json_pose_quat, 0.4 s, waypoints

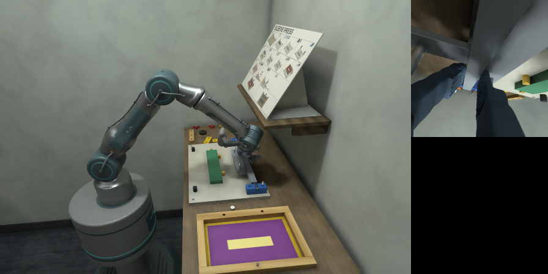R 612 124 863, -1 71 -70, -100 0 1, 23. Base. Camera 404 -854 1491, 4 88 -48, 100 -7 -6
{"arm": {"position": [0.612, 0.124, 0.863], "rotation": [0.269, -0.652, 0.653, 0.276], "gripper": 0.023}, "base": [0.000, 0.000, 0.000]}

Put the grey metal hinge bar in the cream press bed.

{"arm": {"position": [0.612, 0.123, 0.855], "rotation": [0.267, -0.654, 0.654, 0.273], "gripper": 0.011}}
